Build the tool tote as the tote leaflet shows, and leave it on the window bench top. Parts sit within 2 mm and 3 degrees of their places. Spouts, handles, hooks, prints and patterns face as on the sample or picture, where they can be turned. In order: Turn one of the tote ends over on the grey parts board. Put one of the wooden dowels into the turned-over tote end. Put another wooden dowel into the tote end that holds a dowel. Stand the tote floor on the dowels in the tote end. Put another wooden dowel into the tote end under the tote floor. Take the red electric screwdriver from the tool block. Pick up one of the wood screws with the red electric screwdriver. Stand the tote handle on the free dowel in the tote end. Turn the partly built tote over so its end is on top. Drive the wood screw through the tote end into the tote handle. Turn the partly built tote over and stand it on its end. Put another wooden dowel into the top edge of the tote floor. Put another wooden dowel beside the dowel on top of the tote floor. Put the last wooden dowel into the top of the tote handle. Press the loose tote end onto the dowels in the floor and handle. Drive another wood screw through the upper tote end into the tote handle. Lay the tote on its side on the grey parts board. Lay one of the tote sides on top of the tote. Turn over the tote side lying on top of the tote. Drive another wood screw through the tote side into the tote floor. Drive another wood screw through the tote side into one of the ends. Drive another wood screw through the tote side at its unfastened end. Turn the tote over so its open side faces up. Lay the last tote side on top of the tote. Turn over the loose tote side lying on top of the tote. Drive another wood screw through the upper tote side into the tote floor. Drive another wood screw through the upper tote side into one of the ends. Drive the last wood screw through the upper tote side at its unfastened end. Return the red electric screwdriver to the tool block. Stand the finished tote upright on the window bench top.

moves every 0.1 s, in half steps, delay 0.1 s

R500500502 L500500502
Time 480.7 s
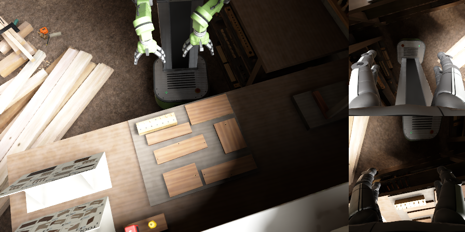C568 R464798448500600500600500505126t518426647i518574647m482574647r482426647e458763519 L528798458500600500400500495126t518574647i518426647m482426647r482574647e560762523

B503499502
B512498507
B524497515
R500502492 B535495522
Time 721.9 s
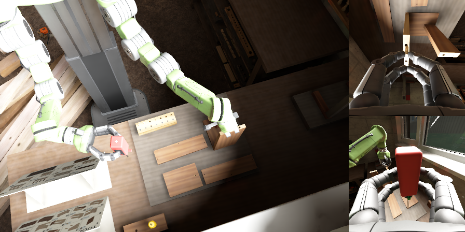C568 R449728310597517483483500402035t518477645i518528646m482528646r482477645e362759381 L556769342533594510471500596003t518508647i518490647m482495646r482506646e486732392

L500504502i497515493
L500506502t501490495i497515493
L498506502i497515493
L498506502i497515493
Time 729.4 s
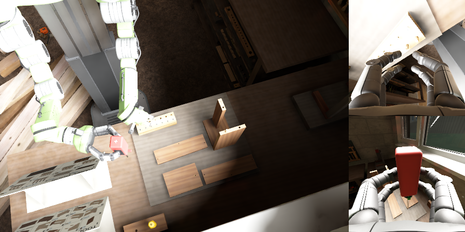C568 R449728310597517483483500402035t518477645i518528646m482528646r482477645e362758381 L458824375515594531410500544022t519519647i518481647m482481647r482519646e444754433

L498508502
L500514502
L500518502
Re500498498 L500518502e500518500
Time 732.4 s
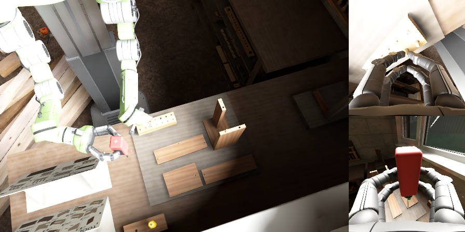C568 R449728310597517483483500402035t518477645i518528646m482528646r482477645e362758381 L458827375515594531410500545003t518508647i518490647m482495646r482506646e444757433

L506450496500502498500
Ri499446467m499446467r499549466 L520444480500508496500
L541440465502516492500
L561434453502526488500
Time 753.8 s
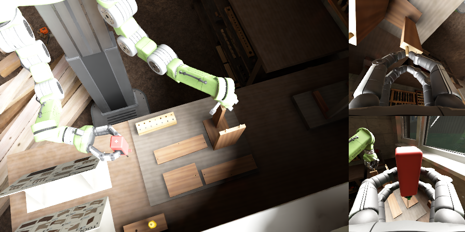C568 R449728310597517483483500402035t518477645i518528646m482528646r482477645e362758381 L554771373523594525426500567003t518509647i518491647m482495646r482506646e484736405

Ri499446467m499446467r499549465
Ri499446467m499446467r499549465
Ri499446467m499446467r499549465
Ri499446467m499446467r499549465
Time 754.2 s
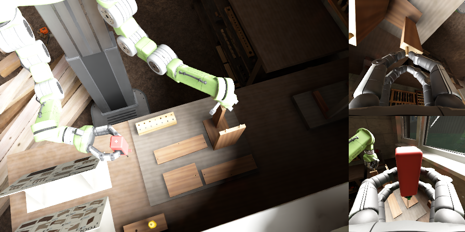C568 R449728310597517483483500402035t518477645i518528646m482528646r482477645e362758381 L554772373523594525426500567002t518509647i518491647m482495646r482506646e484737405

Ri499446467m499446467r499549465
Ri499446467m499446468r499549465
Ri499446467m499446468r499549465
Ri499446467m499446467r499549465
Ri499446467m499446467r499549465 L496498502500500500500
Ri498446467m499446467r499549465
Ri498446467m498446468r499549465
Ri498446467m498446468r499549465
Ri498446467m498446467r499549465 L496498502
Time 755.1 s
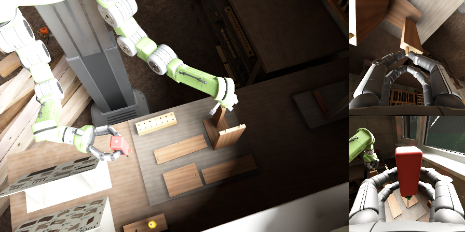C568 R449728310597517483483500402035t518477645i518528646m482528646r482477645e362759381 L554772373523594525426500567002t518509647i518491647m482495646r482506646e484737405

Ri498446467m498446467r499549465
Ri498446467m498446467r499549465
Ri498446467m498446468r499549465 Lm500511494r500489494
Ri498446467m498446468r499549465 Lt501490496i500514494m500510495r500490495
R492498512i498446467m498446468r499549465 Lt500495498i500507498m500504498r500496498
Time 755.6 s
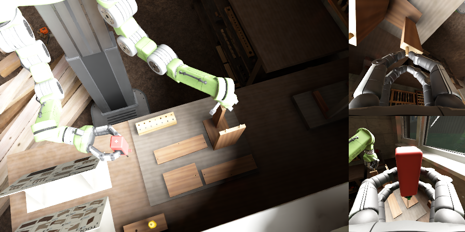C568 R449728310597517483483500402035t518477645i518528646m482528646r482477645e362758381 L554772373523594525426500567003t518509647i518491647m482495646r482506646e484737405

R486498528i498446467m498446467r499549465 L496500504t499500500i500501500m500498500r500502500
R477496548i498446467m498446467r499549465 Lt500501500i500499500m500497500r500503500
R471496563i498446467m498446468r499549465 Lt500502500i500499500m500497500r500503500
R473498560i498446467m498446468r499549465 Lt500502500i500498499m500497500r500503500
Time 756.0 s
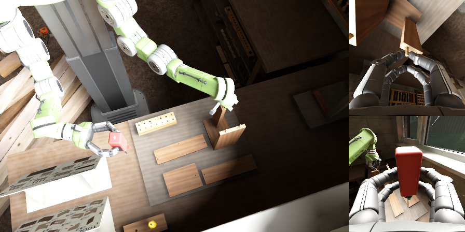C568 R447728315597517483482500402035t518477645i518528646m482528646r482477645e360760386 L554772373523594525426500567005t517510647i518489648m482493646r482508646e484737405

R481498540i498446468m498446468r499549465 L498496502t500503499i500497499m500497500r500504500
R490498520i498446468m498446468r499549465 L498492502t500508500i500492499m500490501r500509501
Ri498446468m498446468r499549465 L498488500t501513500i500487499m500485501r500514501
Ri498446467m498446468r499549465e500502496 L498480500t501517500i500484500m500481501r500518501e498480500
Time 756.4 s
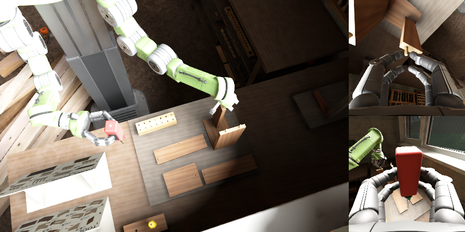C568 R443728324597517482482500402035t518477645i518528647m482528646r482477645e357762393 L554772373523594525426500567010t518513647i518487647m482490646r482511646e484737405

Ri498446467m498446468r499549465e502504496 L496470500t501518500i500483500m500480500r500519500e498472500
Ri498446468m498446468r499549465e502504496 L494466500t500518500i500482500m500481500r500519500e498470498
Ri498446468m498446468r499549465 L490466494498502500500t500518500i500482500m500481500r500519500
Ri498446468m498446468r499549465 L480470480496506502500t500518500i500481500m500481500r500519500
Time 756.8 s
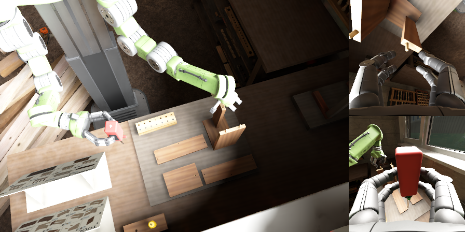C568 R443728324597517483482500402035t518477645i518528646m482528646r482477645e357763392 L554767372523594525426500567053t519535647i518467647m482466647r482534647e484732405

Ri498446467m498446468r499549465 L467478463496510504500t500518500i500481500m500481500r500519500
Ri498446467m498446468r499549465 L455488449496512506500t500517500i500481500m500481500r500519500
Ri498446468m498446468r499549465 L449492439494514506500t500517499i500481499m500481499r500518499
Ri498446468m498446468r499549465 L447496435494514506500t500516499i500482499m500482499r500517499
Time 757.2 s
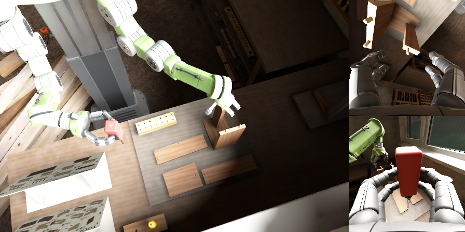C568 R443728324597517483483500402035t518477645i518528646m482528646r482477645e358763392 L548762365522595521430500572099t518558647i518444647m482444647r482557647e482727403

Ri498446468m498446468r499549465 L447498435494514508500
Ri498446468m498446468r499549465 L449500435494514508500t500506500
Ri498446468m498446468r499549465 L449500435492516508500t500501500m500499500
Ri498446468m498446468r499549465 L449502435492514508500
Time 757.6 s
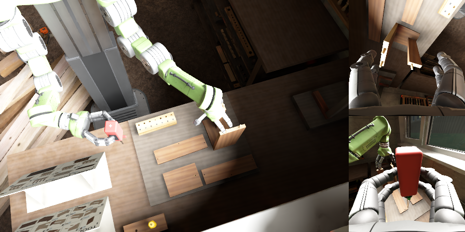C568 R443728324597517483483500402035t518477645i518528647m482528646r482477645e358763392 L538762351519597515438500579126t518574646i518426646m482426646r482574646e479725398

Ri498446468m498446468r499549465 L449504435494514508500
Ri498446468m498446468r499549465 L449506435494514508500
Ri498446468m498446468r499549465 L449506435494514508500
Ri498446468m498446468r499549465 L449506435494514508500e493498462
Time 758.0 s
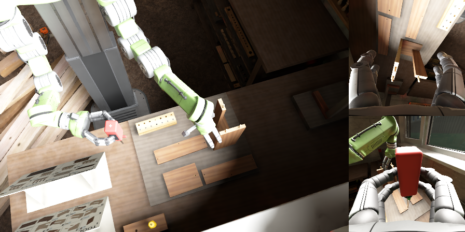C568 R443728324597517483483500402035t518477645i518528647m482528646r482477645e358763392 L529763338516598510446500584126t518574646i518426646m482426646r482574646e476723392

Ri498446468m498446468r499549465e498496504 L449506435496514508500e495498460
Ri498446468m498446468r499549465 L449506435494512508500
Ri498446468m498446468r499549465 L449504435494512508500
Ri498446468m498446468r499549465 L451508437496512508500
